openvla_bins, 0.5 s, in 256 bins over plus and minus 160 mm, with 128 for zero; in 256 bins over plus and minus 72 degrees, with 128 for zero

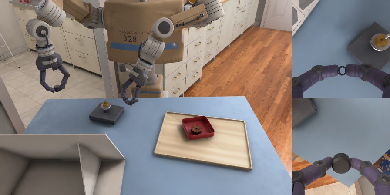R -359 -41 903, 5 82 57, -83 34 -43, 22, tips 0 -20 145, 0 19 146. L -82 19 866, -46 85 27, -46 -48 75, 7, tips 0 13 129, 0 -10 130. Base. Camera 609, -5 -82 -56

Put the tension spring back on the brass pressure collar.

127 128 128 128 128 128 15 128 128 128 128 128 128 63 105 156 128 128 128 0 128 128 128 128 128 128 128 128 128
